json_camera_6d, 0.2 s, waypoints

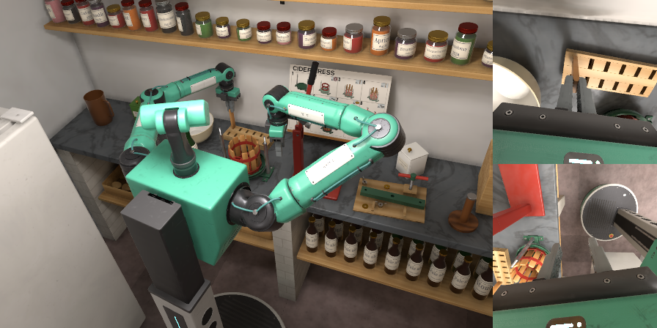R 120 -54 1501, 11 74 67, -21 67 -71, 42. L -76 -269 2083, 12 72 68, 86 26 -43, 8. Base. Camera 1341, -11 -73 -67
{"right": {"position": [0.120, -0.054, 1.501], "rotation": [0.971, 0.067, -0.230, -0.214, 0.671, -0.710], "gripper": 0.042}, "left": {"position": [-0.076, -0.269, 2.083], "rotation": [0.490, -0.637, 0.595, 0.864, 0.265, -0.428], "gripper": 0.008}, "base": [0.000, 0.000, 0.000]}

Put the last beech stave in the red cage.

{"right": {"position": [0.120, -0.054, 1.500], "rotation": [0.971, 0.067, -0.230, -0.214, 0.671, -0.710], "gripper": 0.042}, "left": {"position": [-0.081, -0.280, 2.050], "rotation": [0.541, -0.625, 0.563, 0.832, 0.300, -0.466], "gripper": 0.000}, "base": [0.000, 0.000, 0.000]}
